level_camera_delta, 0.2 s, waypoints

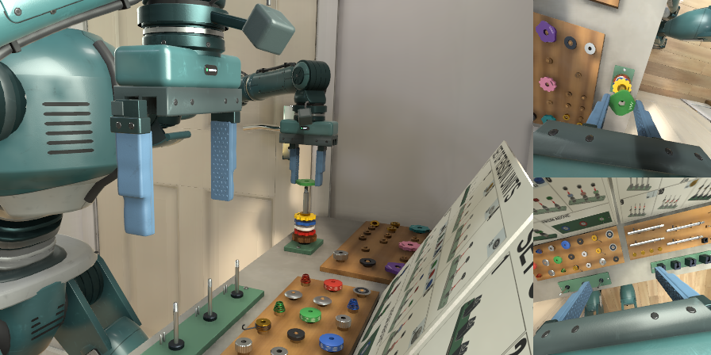R -65 91 370, 0 100 0, -41 0 -91, 110. L 86 177 924, -1 100 0, -91 -1 41, 42. Base. Camera 326, 0 19 98, 100 -2 0

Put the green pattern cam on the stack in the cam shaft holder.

L500504500500500500489 B500500500
